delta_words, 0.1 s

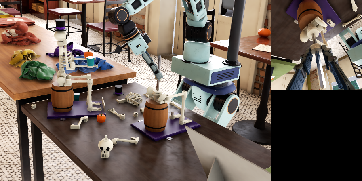R 109 480 1470, 58 81 7, -10 -1 99, 29. Base. Camera 741, 2 36 93, 100 -4 0

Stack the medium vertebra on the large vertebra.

R left 1 down 26 tipaway 0 close 29 B500500500
